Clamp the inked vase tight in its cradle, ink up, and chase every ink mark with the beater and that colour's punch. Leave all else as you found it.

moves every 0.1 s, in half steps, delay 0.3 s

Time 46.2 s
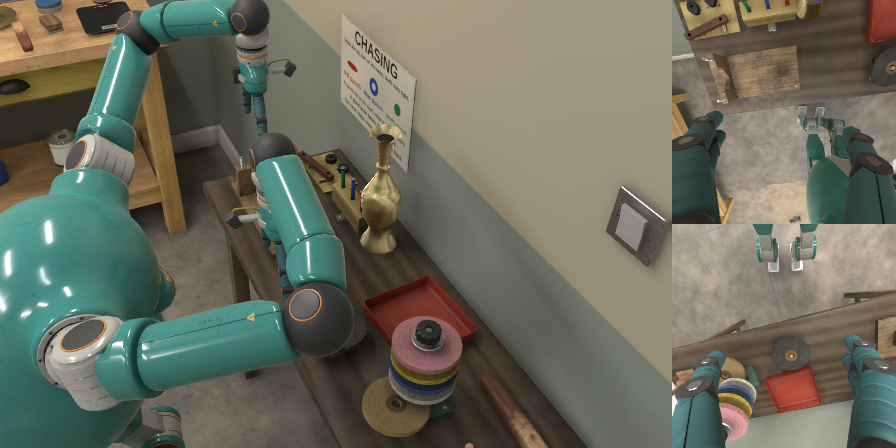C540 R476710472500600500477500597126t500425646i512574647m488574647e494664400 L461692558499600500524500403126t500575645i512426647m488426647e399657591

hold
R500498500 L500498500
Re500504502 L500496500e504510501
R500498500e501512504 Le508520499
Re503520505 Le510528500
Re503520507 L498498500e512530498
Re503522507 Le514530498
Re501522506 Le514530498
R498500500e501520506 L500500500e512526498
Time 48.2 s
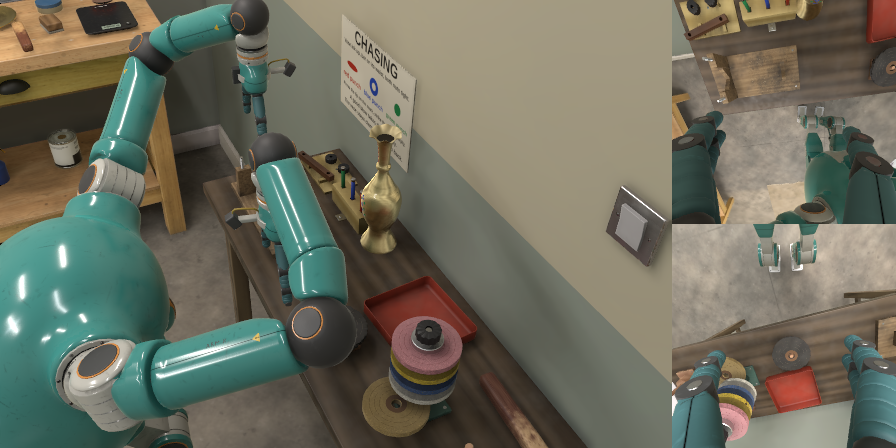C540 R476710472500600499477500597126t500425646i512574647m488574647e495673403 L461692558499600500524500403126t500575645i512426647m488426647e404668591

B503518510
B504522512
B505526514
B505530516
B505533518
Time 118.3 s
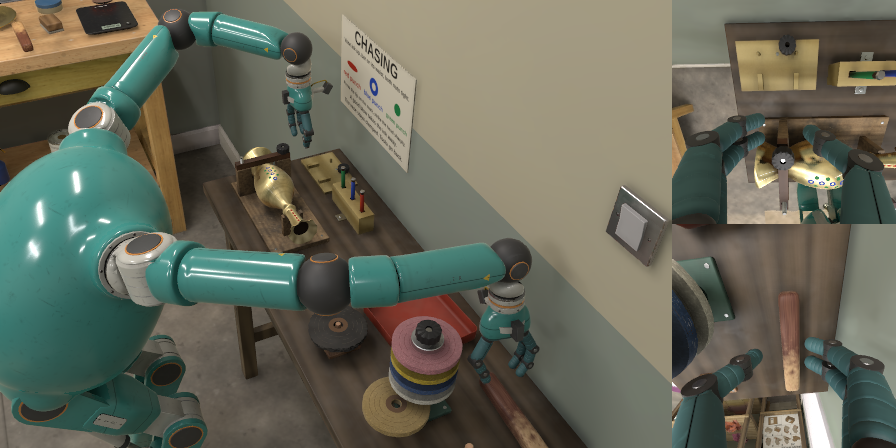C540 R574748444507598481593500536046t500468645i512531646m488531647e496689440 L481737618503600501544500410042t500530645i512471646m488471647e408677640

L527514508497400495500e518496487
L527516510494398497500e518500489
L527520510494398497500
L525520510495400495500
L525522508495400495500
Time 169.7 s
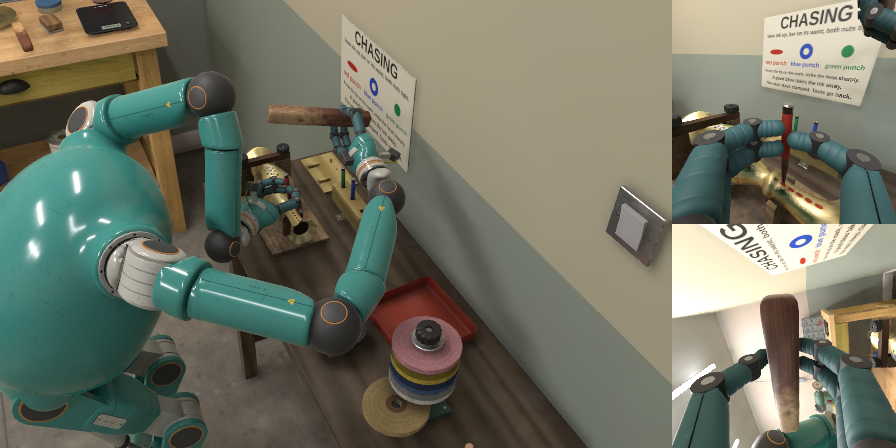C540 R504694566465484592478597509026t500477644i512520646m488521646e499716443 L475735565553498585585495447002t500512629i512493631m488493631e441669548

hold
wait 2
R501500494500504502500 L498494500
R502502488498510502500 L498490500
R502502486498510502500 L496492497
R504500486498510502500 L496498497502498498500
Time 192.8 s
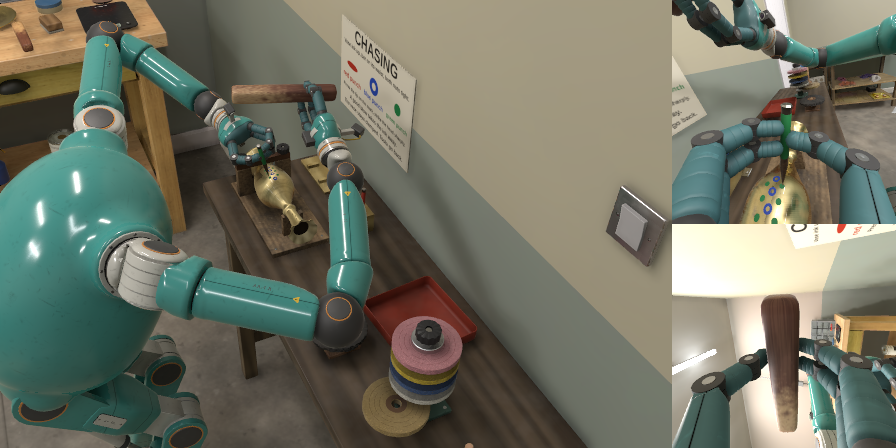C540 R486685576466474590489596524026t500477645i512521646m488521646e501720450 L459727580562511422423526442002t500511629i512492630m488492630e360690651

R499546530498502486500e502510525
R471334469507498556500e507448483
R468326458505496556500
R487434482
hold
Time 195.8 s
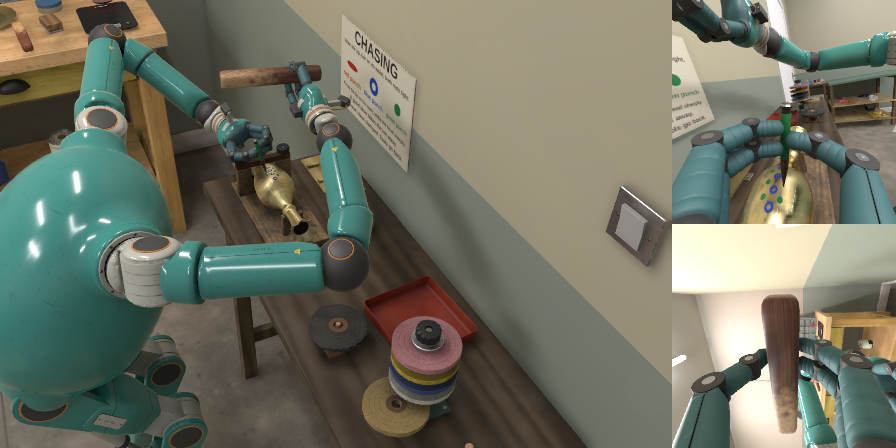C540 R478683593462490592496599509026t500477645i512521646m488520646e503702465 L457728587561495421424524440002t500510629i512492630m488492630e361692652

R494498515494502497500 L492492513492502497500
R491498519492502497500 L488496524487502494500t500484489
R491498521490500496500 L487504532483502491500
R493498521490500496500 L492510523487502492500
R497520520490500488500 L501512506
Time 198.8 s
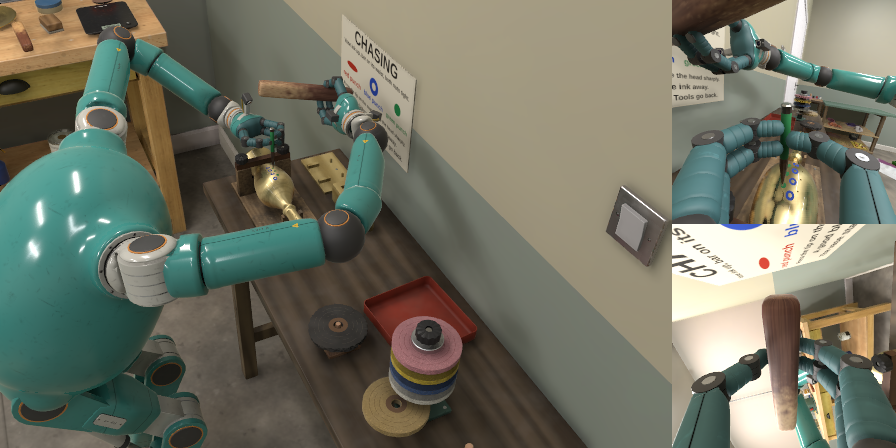C540 R496711607460513591493598483026t500477645i512521646m488521646e502700481 L464728597562490422422490439002t500511629i512492630m488492630e366694653

R498432510
hold
hold
R507498483506500503500 L503494494504500503500
R515498468510500504500 L506488489507500505500
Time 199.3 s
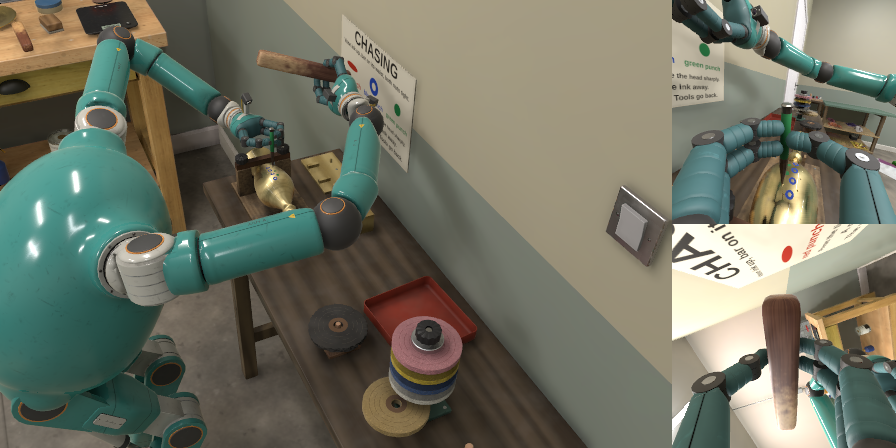C540 R495692612463503593472595487026t500477645i512521646m488521646e501696485 L464728597562490422422490439002t500511629i512492630m488492630e366693653

R521500459510500504500 L512486476511502506500
R519498458510500504500 L513490470515502508500
R519498460509500506500 L507500479
R514522464507498497500 L501506492504500503500
R497636481499494457500e503554484 L500508498
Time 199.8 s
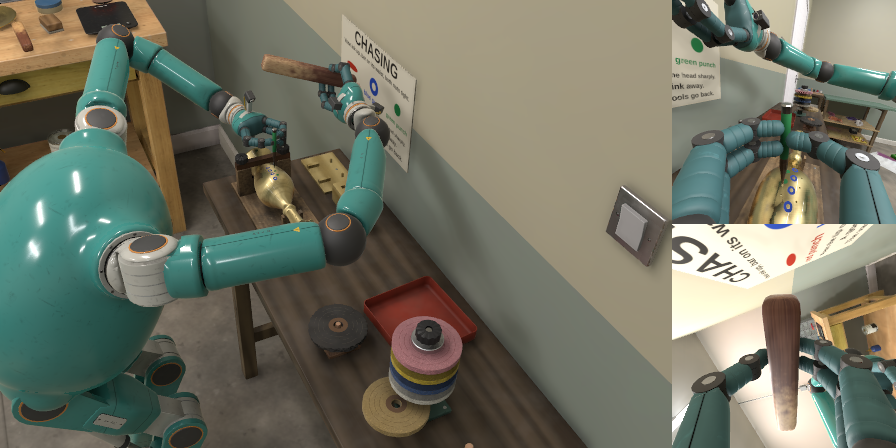C540 R498692605463496593470595492026t500477645i512521646m488521646e502700479 L466727593562498421421491439002t500511629i512492630m488492630e365692653

R478716500493490432500e499572504 L500504500
R485552516498496488500e498518512
R507328521508508554500e499444516
R510316514508508554500t500529486m500475489e498434510
R504432503
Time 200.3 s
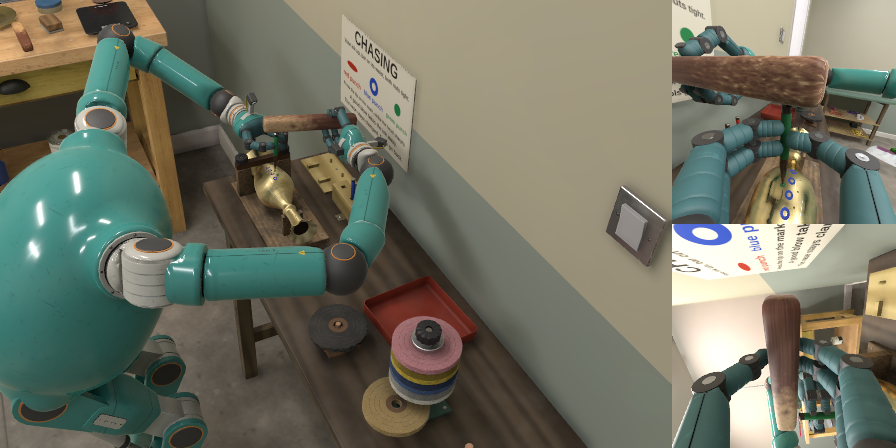C540 R498720600459506591496600492026t500477645i512522646m488520646e503713474 L467728591561502421422491439002t500511629i512492630m488492630e366692653

R506496501499500506500
hold
R498500500
R499500496502500500500 L500498498
R509504479506502503500 L503494492504500501500
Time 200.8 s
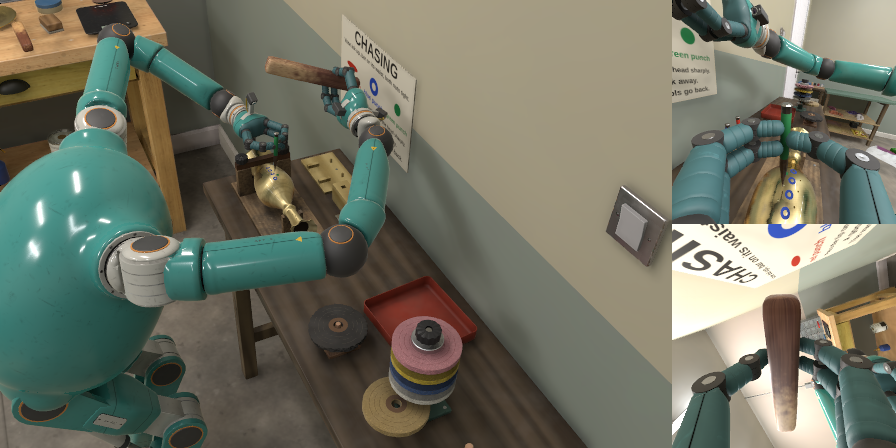C540 R500692603463491593468595496026t500478645i512521646m488521646e503704476 L467728591561502421422491439002t500511629i512492630m488492630e366692653

R519506460509504506500 L508490485510500504500
R522506451511504506500 L512492474517502507500
R522506451511502506500 L516496466521502509500
R520508453511502506500 L512504478515500506500
R515528460511502498500 L503510492
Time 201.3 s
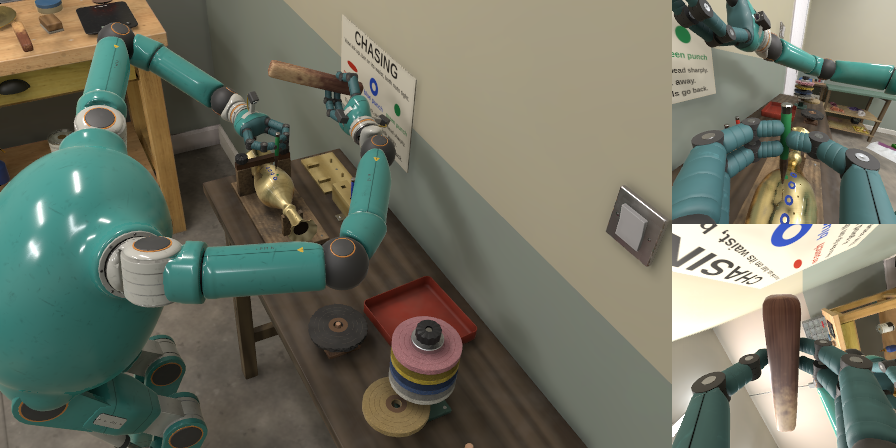C540 R502692597465486593466594502026t500478645i512521646m488521646e503708472 L468727589561507421422492438002t500511629i512492630m488492630e366691652

R488636500503496458500 L498508500
R464712535495492430500e490570537
R484550526498498486500
R519328493505506556500
R521320483505506556500
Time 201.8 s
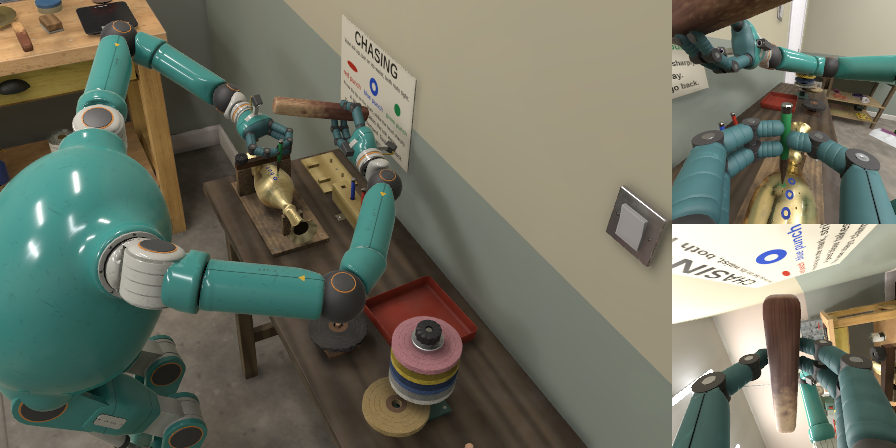C540 R503712590462487591483598507026t500478645i512521646m488521646e502721465 L469728585560516422422495438002t500511629i512492630m488492630e369690652

R506432491
R504498501499500506500
hold
hold
L504492501
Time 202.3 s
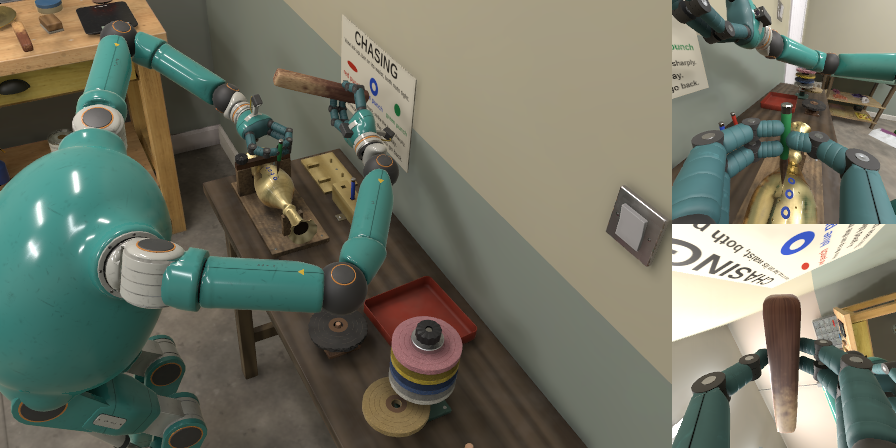C540 R505693590468477592463592510026t500478645i512521646m488521646e503717466 L469728585560516422421495438002t500511629i512492630m488492630e369690652

L514482504
L539472508501502496500t500484490i500515489e533488497
L565474512499502496500
L588490518499502496500
R500498500 L601510524499502496500
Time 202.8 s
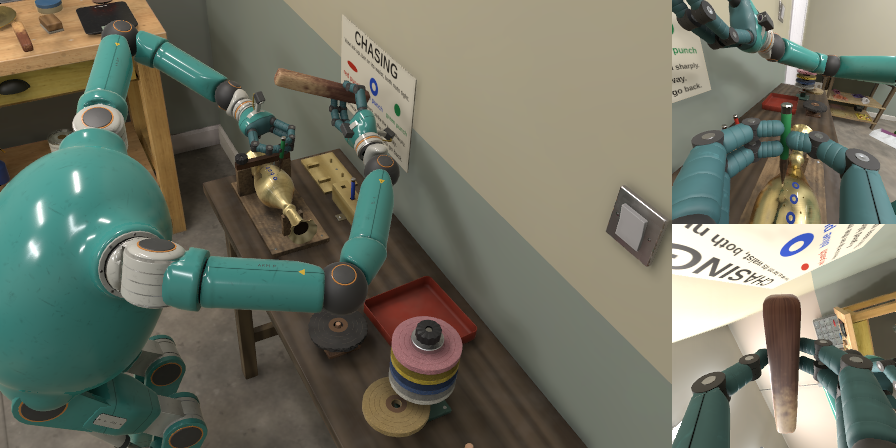C540 R505693591468477592462592510026t500478645i512521646m488521646e503717466 L472726586560516422421495438002t500511629i512492630m488492630e369689652

L603532525501502494500
L596550522501502494500e604528480
L580558517e589528478
L563558514500500498500e570534481
L537546510500500498500
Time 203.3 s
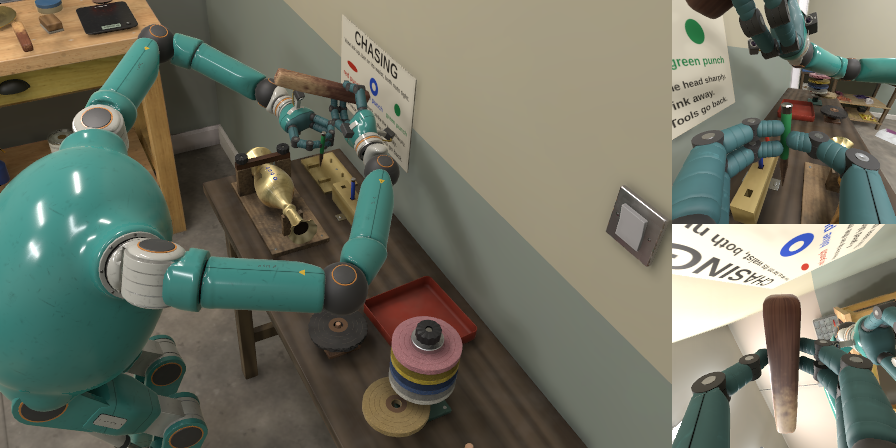C540 R505693591468477592462592510026t500478645i512521646m488521646e503717466 L496728591558513420419499441002t500511629i512492630m488492630e391691651

L517528505
L504514501
L500504500
hold
hold
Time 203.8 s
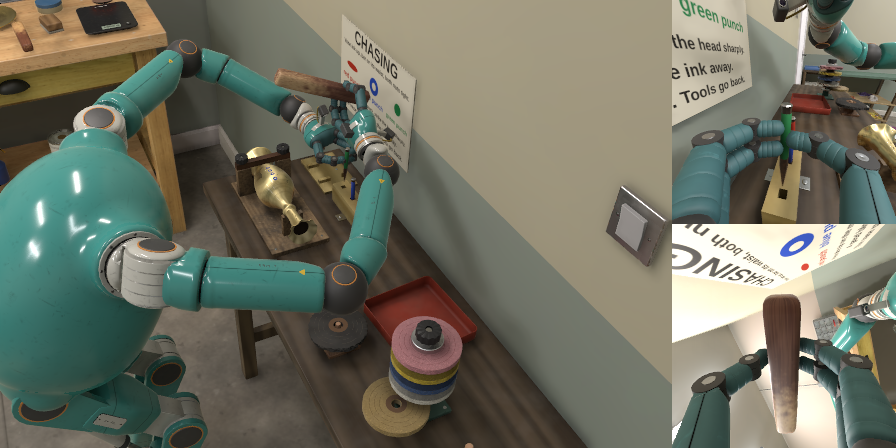C540 R505693591468477592462592510026t500478645i512521646m488521646e503717466 L508740594558512419419500442002t500511629i512492630m488492630e407699646

hold
L500502500
L498508500
L498512500
L498516502
L498518502
L498522502
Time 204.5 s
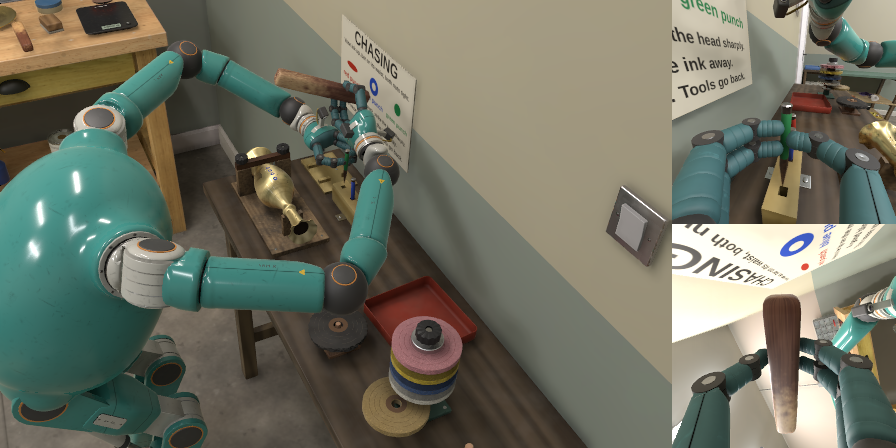C540 R505693590468477592462592510026t500478645i512521646m488521646e503717466 L508741594558513420419500441002t500511629i512492630m488492630e407700646

L500528502
L500534502
L500536502
L498534502
L498524502
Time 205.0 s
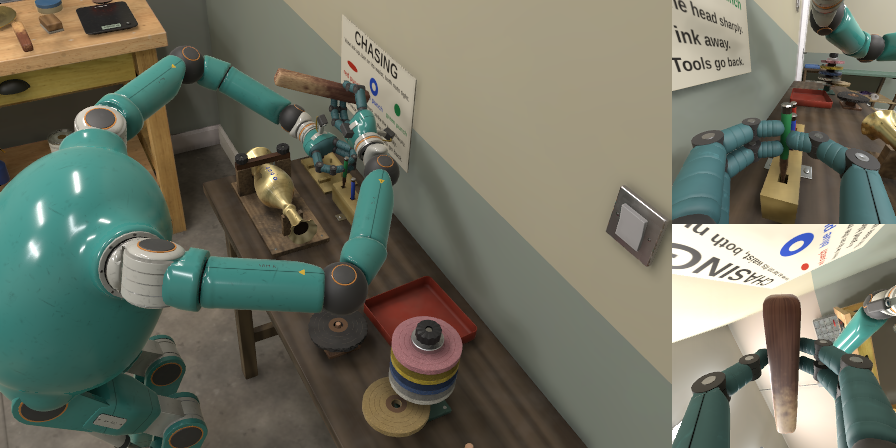C540 R505693591468477592462592510026t500478645i512521646m488521646e503717466 L507748595558512420419500442002t500511629i512492630m488492630e408703646

L498514502
L500506500
hold
hold
Ri500473487m500476490
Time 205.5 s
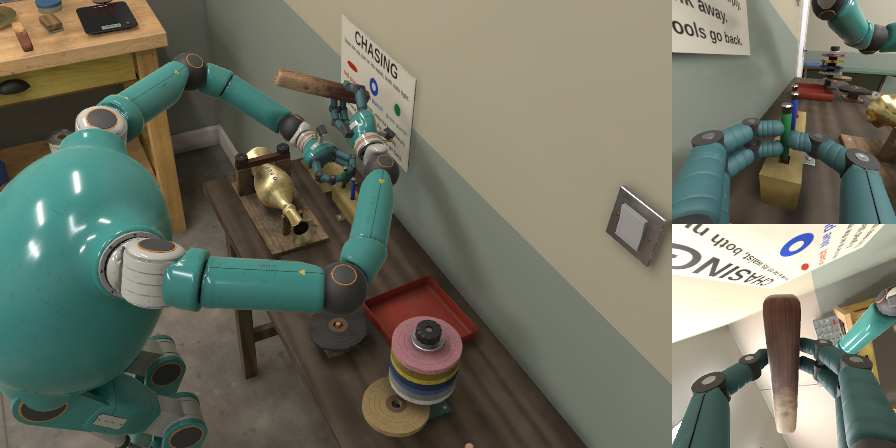C540 R505693590468477592462592510026t500478645i512521646m488521646e503717466 L507754595558512420419500442002t500511629i512492630m488492630e410708646

Lt500488493i500512491m500512492
Lt500496498i500504498m500504498
L500500500498500502500t500501500i500499500m500499500
L500500500498500500500t500502500i500498500m500498500
L500498500t500503500i500497500m500496500
L500490500t500504500i500496500m500495500
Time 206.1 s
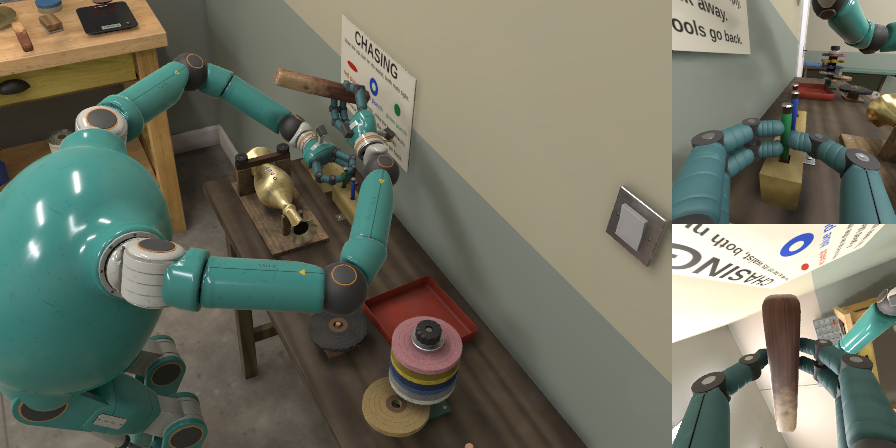C540 R505693590468477592462592510026t500478645i512521646m488521646e503717466 L507754595558512420419500442002t500511629i512492630m488492630e410708646

L500480500t500509500i500491500m500491500
L500464498502500500500t500506500
L501450494
L507448483500502500500
L513454472500504500500
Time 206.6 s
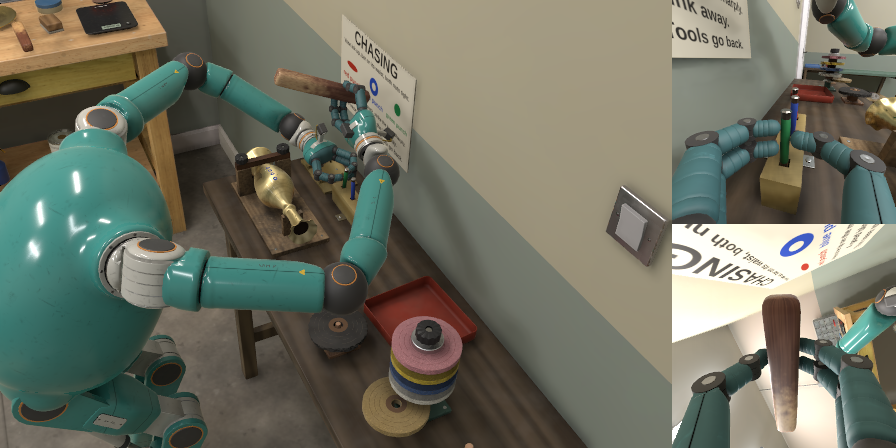C540 R505693590468477592462592510026t500478645i512521646m488521646e503717466 L507752595558512419419500441013t500516630i512487631m488487630e409707646

R500500500500500500500 L519466460500508500500
L519480456498508500500e531482481
L516490464498506500500e531486481
L510492477e520488487
L504496488e507494495
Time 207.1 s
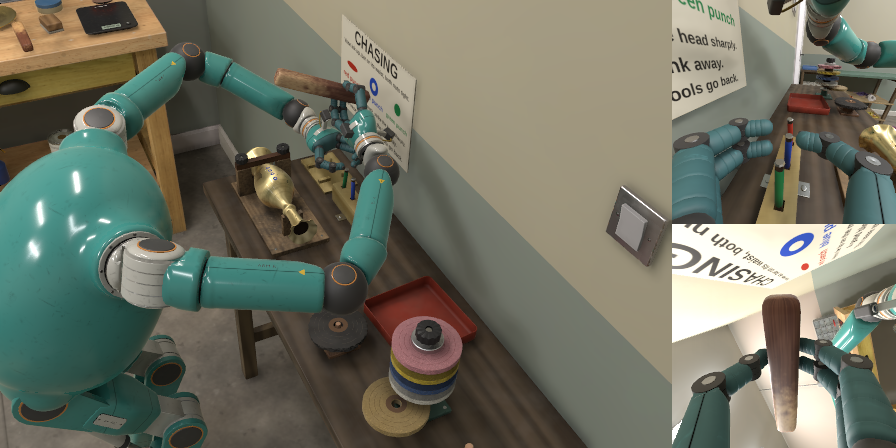C540 R505693591468477592462592510026t500478645i512521646m488521646e503717466 L510740589556512418417500444022t500520630i512481631m488481630e410700645

L501502496
hold
R500496500
hold
hold
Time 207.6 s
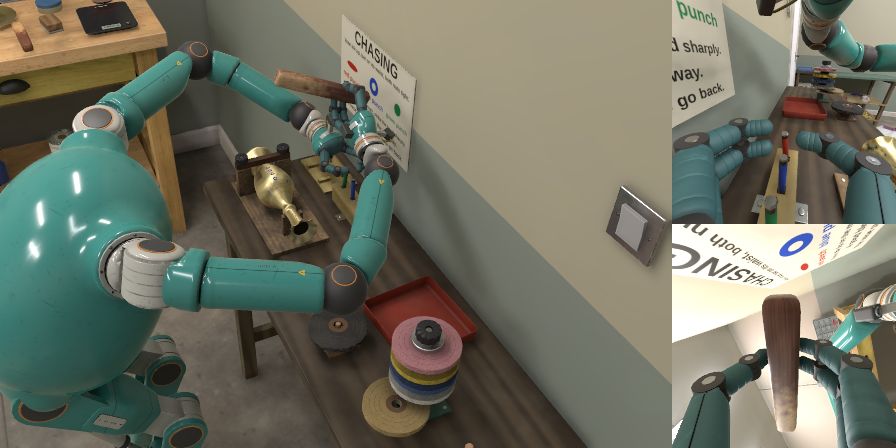C540 R505694591468477592462592510026t500478645i512521646m488521646e503717466 L512739584553512416416500446022t500520630i512481631m488481630e415698642

hold
L500508500500502500500
L500520500
L500536498
L500548500
L500554500
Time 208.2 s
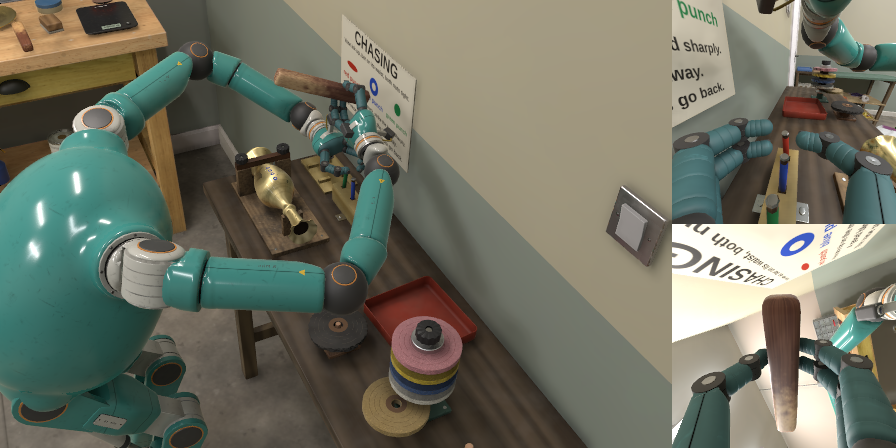C540 R505693591468477592463592510026t500478645i512521646m488521646e503717466 L512740584553512416415500447022t500520630i512481631m488481630e415698642

L498552500
L500540500
L500526500
L500512500
L500504500502500500500
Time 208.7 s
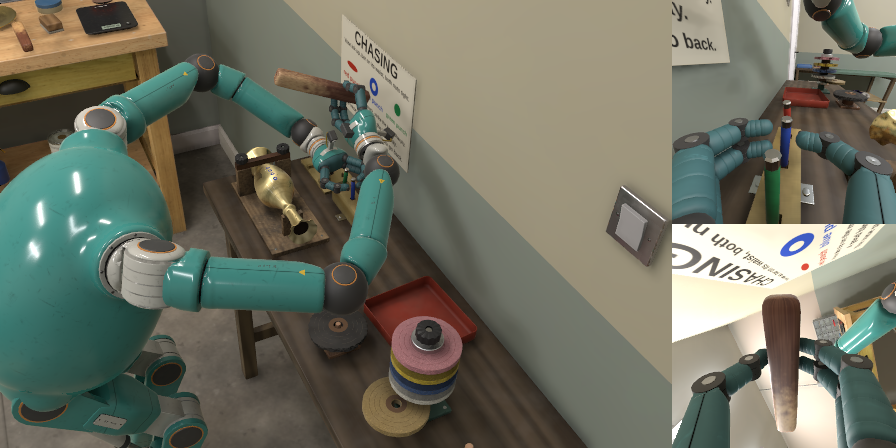C540 R505693591468477592463592510026t500478645i512521646m488521646e503717466 L512752584553512416415500447022t500520630i512481631m488481630e418706641

L500500500
hold
Lt500495500i500504500m500504500
Lt500494500i500505500m500505500
Lt500494500i500505500
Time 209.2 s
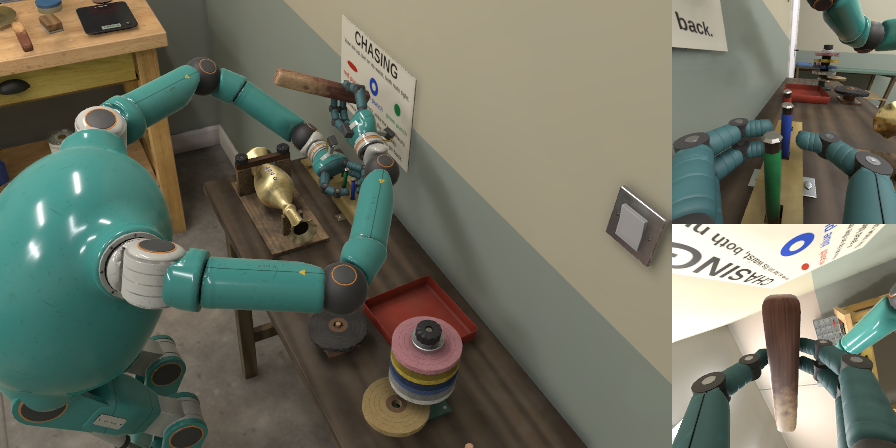C540 R505693591468477592463592510026t500478645i512521646m488521646e503717466 L512755584552512416415500447022t500520630i512481631m488481630e419708640

Lt500496500i500505500m500505500
Lt500497500i500505500m500505500
Lt500497500i500505500m500505500
Lt500497500i500505500m500505500
Lt500501499i500505499m500505500
